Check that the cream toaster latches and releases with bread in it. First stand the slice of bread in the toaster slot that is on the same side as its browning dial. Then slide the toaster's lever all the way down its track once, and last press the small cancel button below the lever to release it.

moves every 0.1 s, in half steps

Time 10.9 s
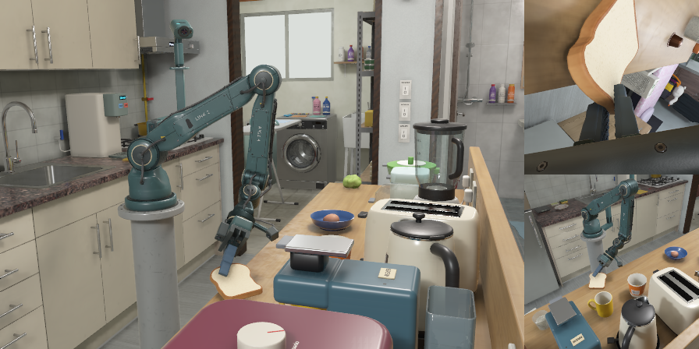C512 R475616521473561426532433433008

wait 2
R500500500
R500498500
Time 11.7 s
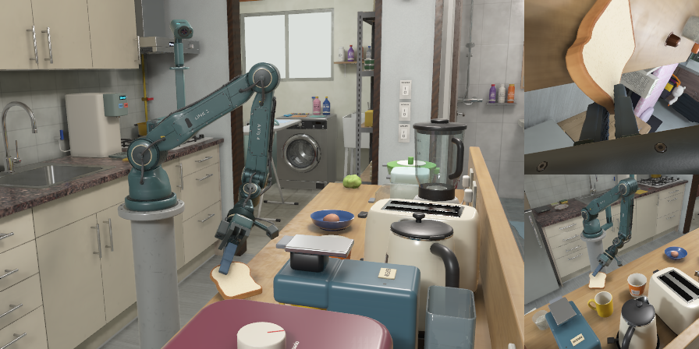C512 R475615521473561426532433433008

R504492496504492506500
R508486492504488512500
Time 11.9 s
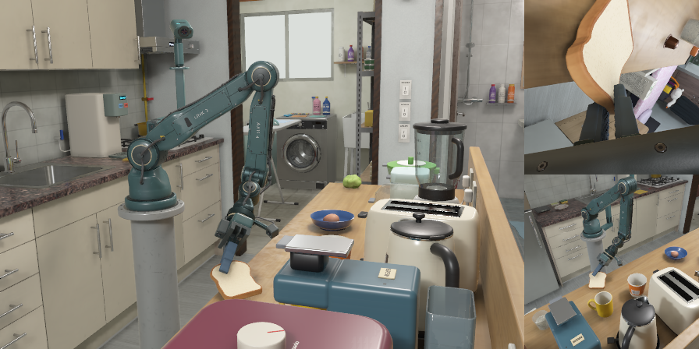C512 R476614520474562426536435433008

R512480486505486518500
R517472483509480526500
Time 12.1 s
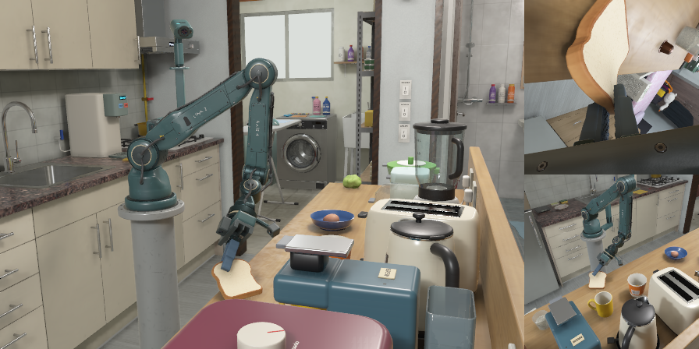C512 R477612519474561426543439434008

R521464479513474534500
R525462477513470536500
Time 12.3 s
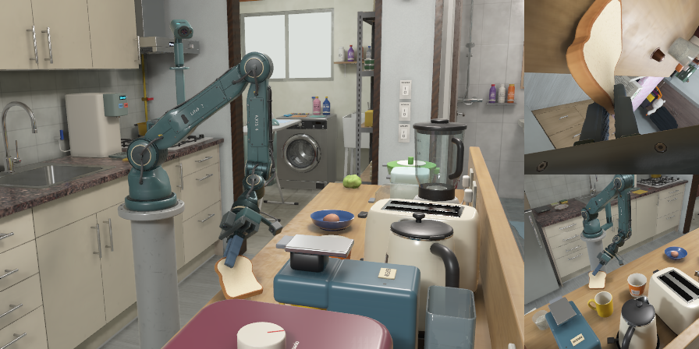C512 R479608517473562426557448436008

R527460479513470536500
R531454479513468536500
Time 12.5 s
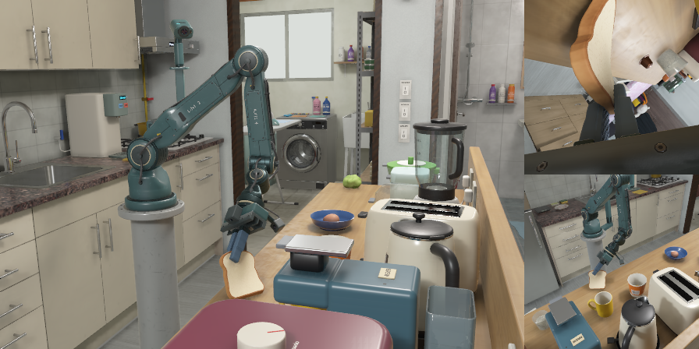C512 R482604514473562426570459441008

R537450479513466538500
R539450483513468538500
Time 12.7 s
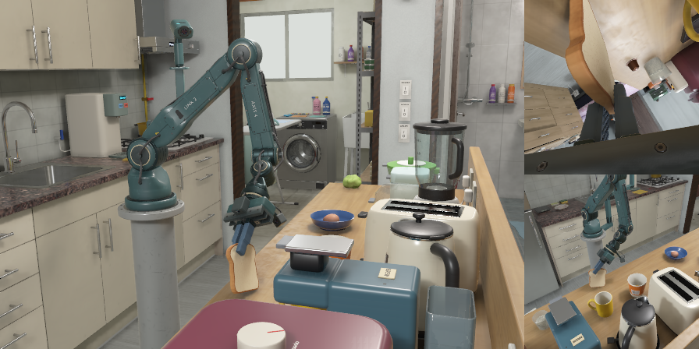C512 R486598512474562426581472448008

R543450485515470535500
R550448490517474529500
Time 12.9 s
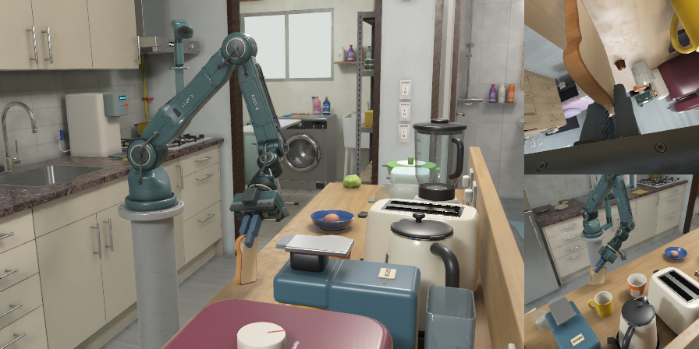C512 R490593510474562426589486457008

R558446496517478521500
R570442500520480513500
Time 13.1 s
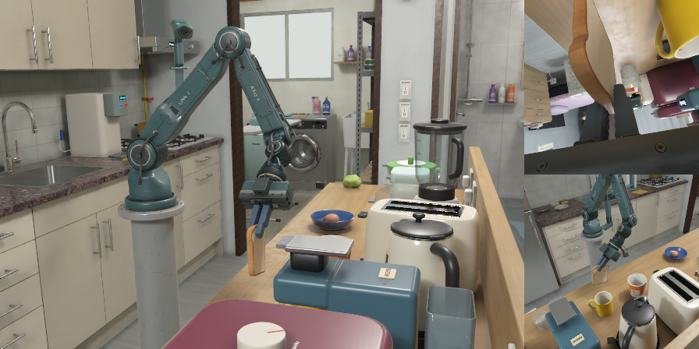C512 R496587510475565428593496464008

R576438505522484505500
R576436509522486499500
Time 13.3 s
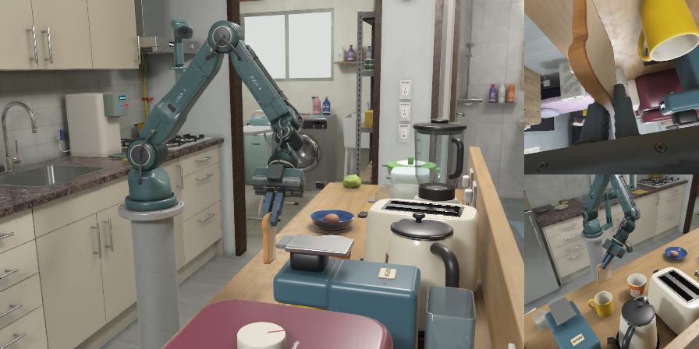C512 R505581510477570432595501469008

R576436513520486497500
R574434514520484495500
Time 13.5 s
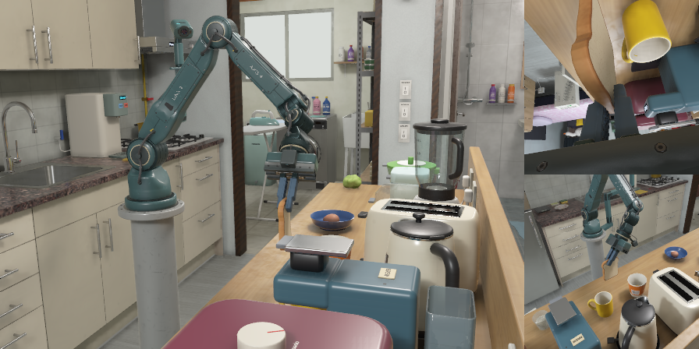C512 R513574512482575437597502474008

R577432517520480495500
R580436515520474495500
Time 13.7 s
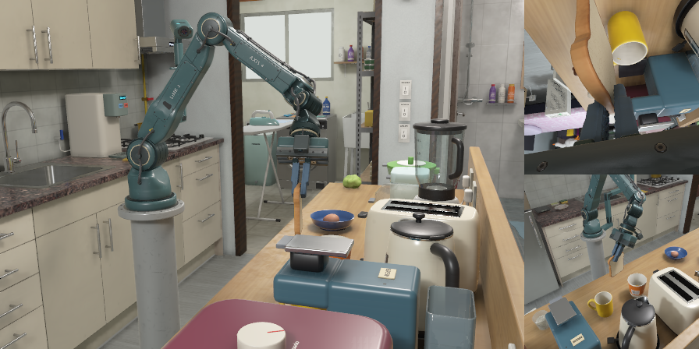C512 R521566513488580442598502481008

R580450513518470497500
R586458509518462499500
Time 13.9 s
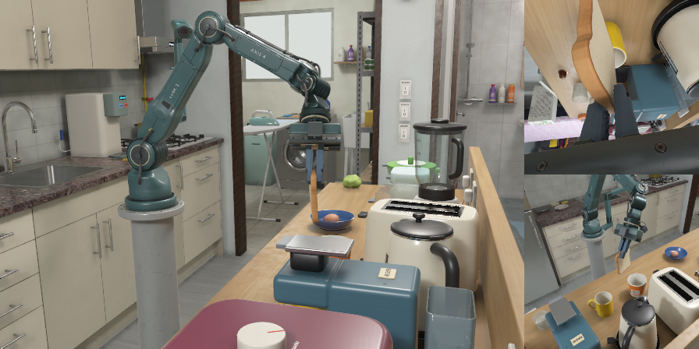C512 R529560515495584447600501492008

R596464509516456501500
R598468507514452500500
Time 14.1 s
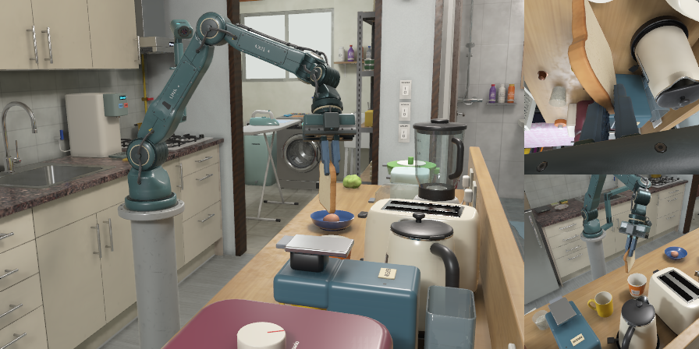C512 R539556516503588452600502508008

R598472507512450500500
R590474503510450500500
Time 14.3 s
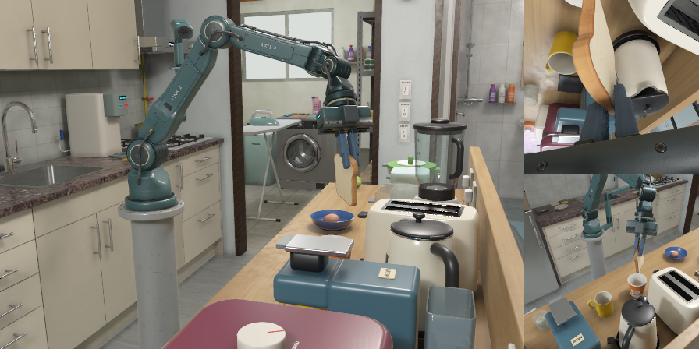C512 R550553517511590457596501527008

R582480503506452500500
R580486503502452498500
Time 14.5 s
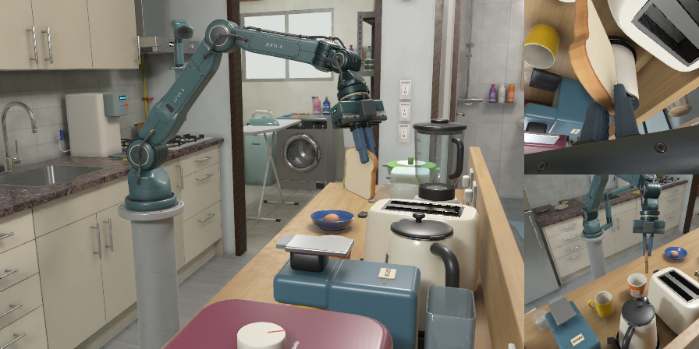C512 R559551517518591462590501544008

R582492503500452496500
R578498501498456494500
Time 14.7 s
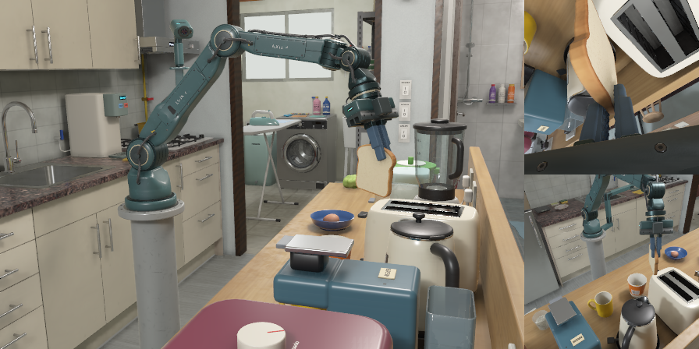C512 R568550517525591466581500559008

R572504500496458494500
R568506502496458494500
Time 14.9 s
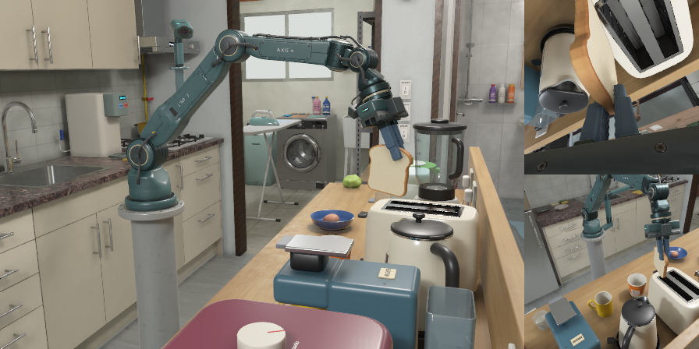C512 R575550517532590469571499571008

R566506502496458494500
R554504502494464494500
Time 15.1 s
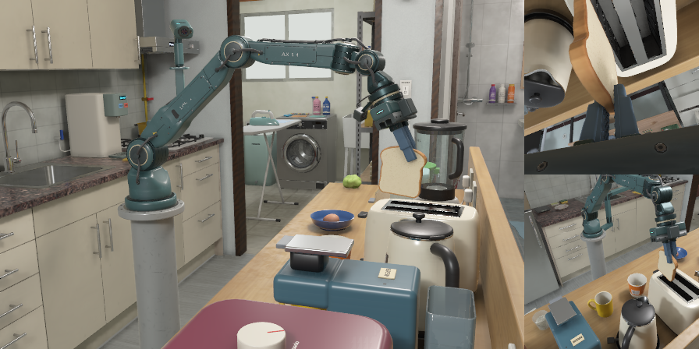C512 R582551517538589474559499581008

R540504501496472496500
R528502503498482498500
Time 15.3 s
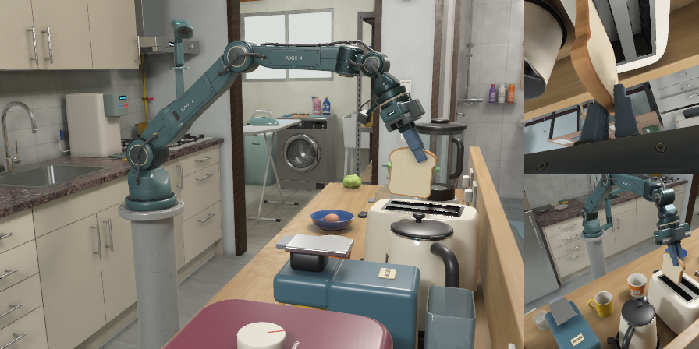C512 R587551518542588476549500587008

R518502501498488498500
hold
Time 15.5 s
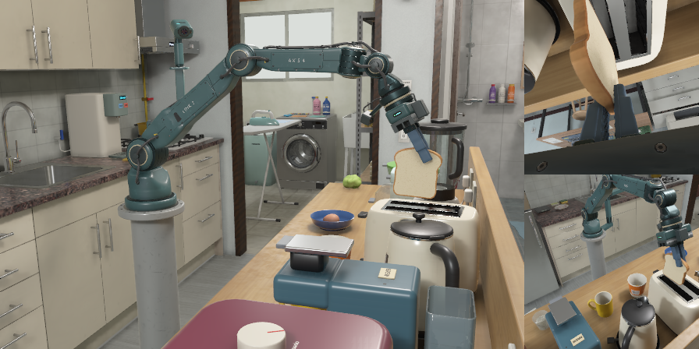C512 R589552518544587478545500589008

R502500500
hold
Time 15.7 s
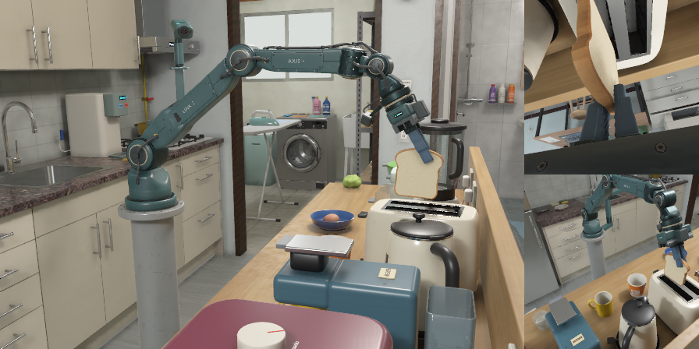C512 R589552518544587478545500590008

hold
hold
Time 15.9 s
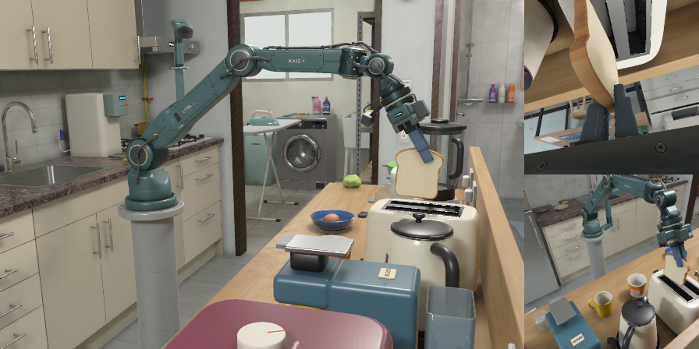C512 R589552518544587478545500589008

hold
hold
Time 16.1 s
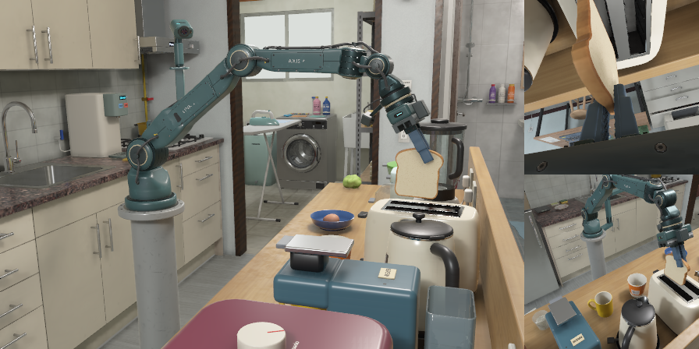C512 R589552518544587478545500589008

hold
hold
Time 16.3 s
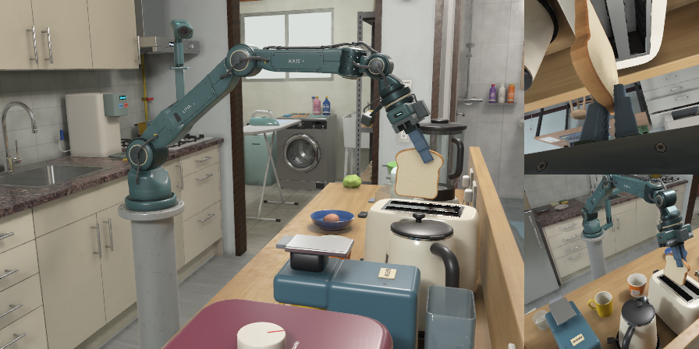C512 R589552518544587478545500589008

hold
R500502498500502498500
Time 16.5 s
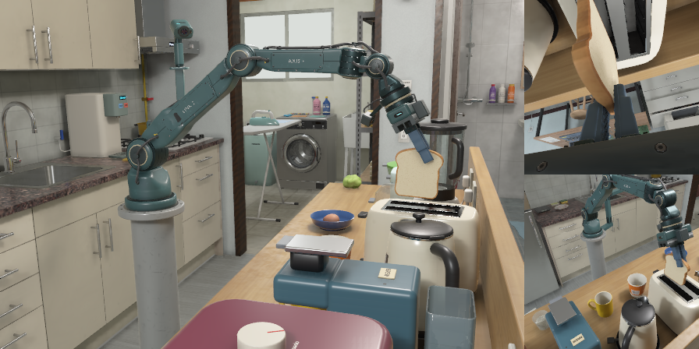C512 R589552518544587478545500589008

R502506496498506498500
R504510496498510498500
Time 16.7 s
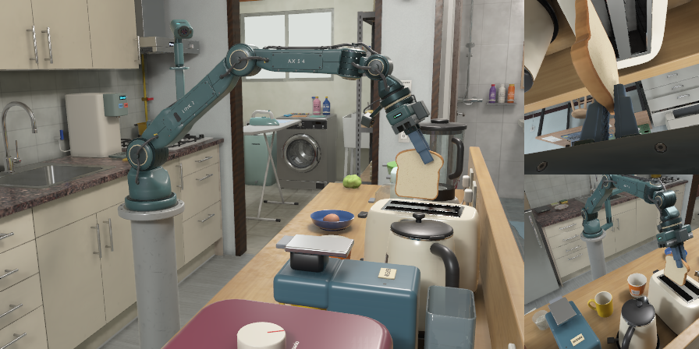C512 R589552517545586477547500589008

R506514496498514496500
R506518496498514496500
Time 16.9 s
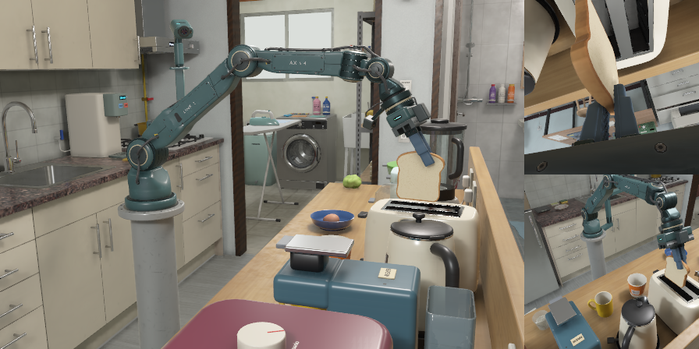C512 R590553517544586475549500587008

R504522496496510496500
R502530498496506496500
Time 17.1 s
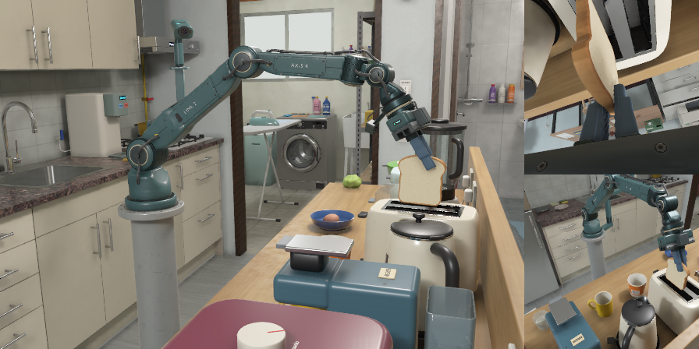C512 R591556517545585471554500584008

R502536498
R500544500498500496500
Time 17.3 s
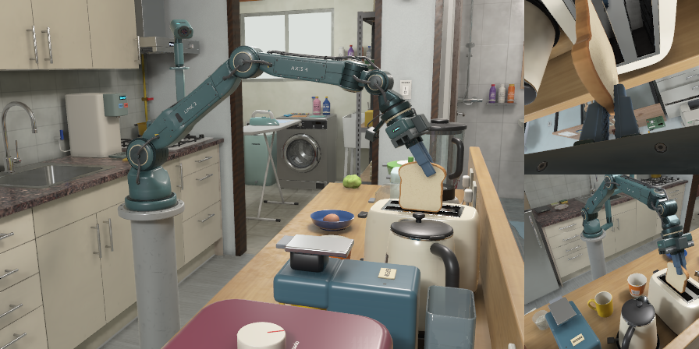C512 R591560517545584470555500583008

R500548500498498496500
R500546500498496496500
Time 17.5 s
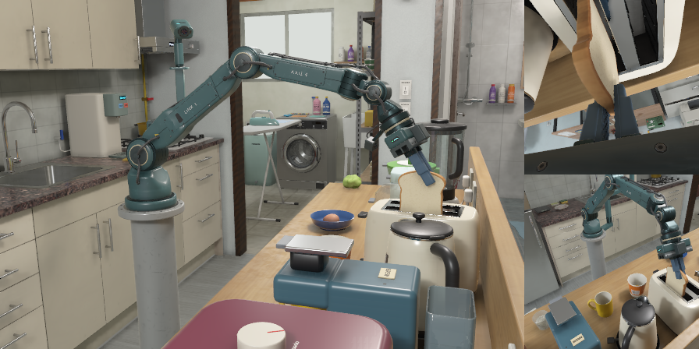C512 R591565517547583469555500584008

R500544500498494496500
R500538500
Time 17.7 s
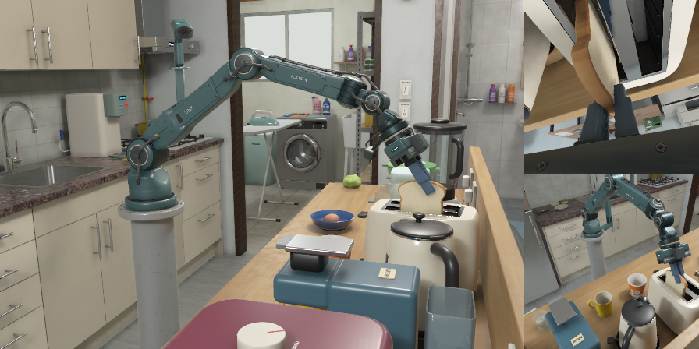C512 R591570517549582470553500585008

R500532500498496498500
R500522500
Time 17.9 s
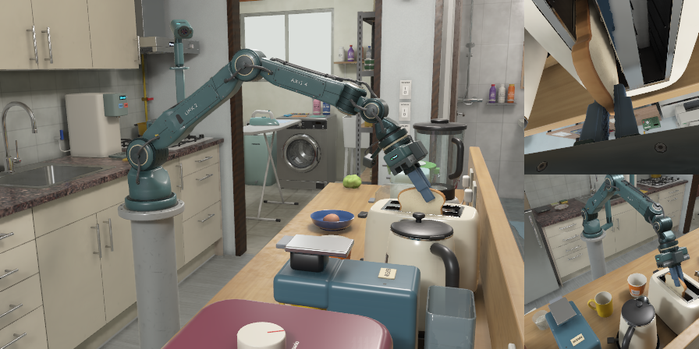C512 R591573517550582470552500585008

R500514500500498500528
hold
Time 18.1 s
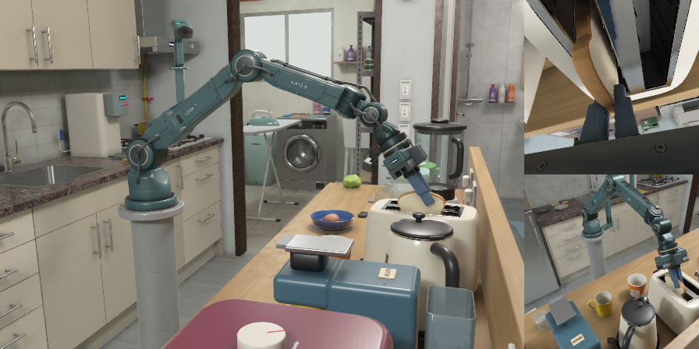C512 R591575517550581470551500586008

hold
hold
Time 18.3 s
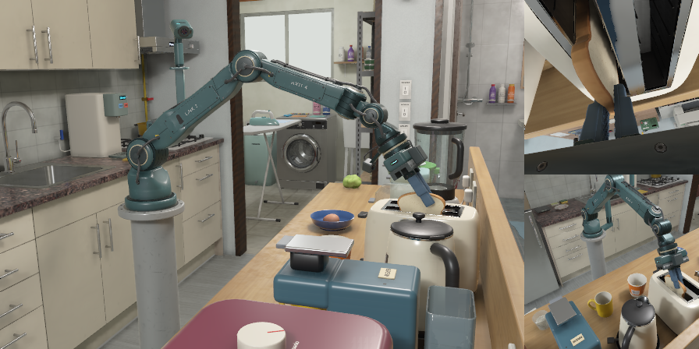C512 R591575517550581470551500586016

hold
hold
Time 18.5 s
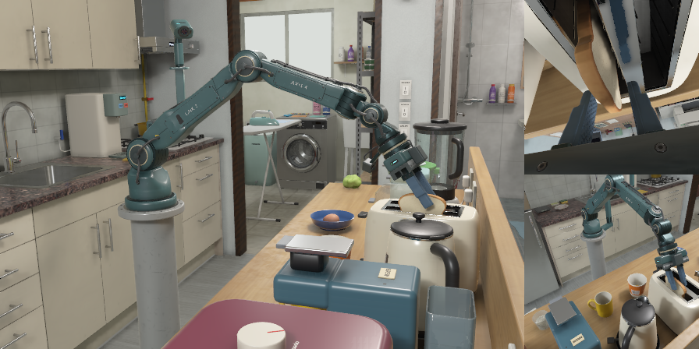C512 R591575517550581470551500586036

hold
hold
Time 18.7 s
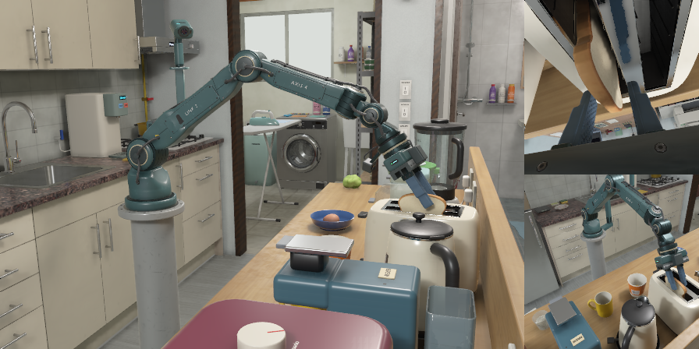C512 R591575517550581470551500586036

hold
hold
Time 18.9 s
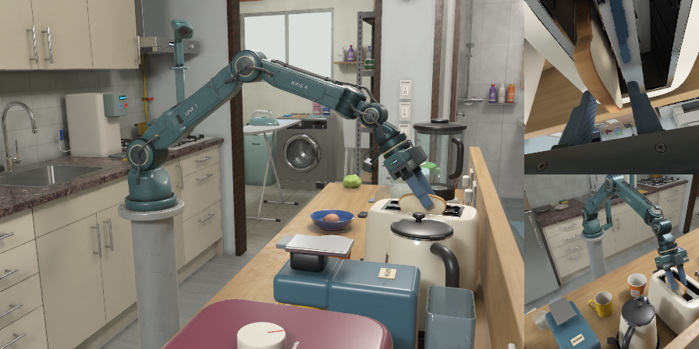C512 R591575517550582470551500586036

hold
hold
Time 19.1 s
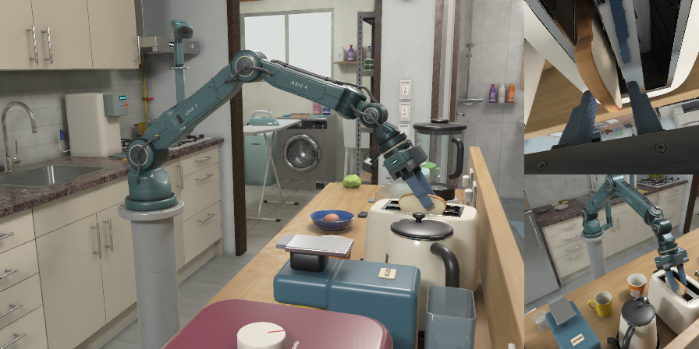C512 R591575517550582470551500586036

R498498500
R494488502
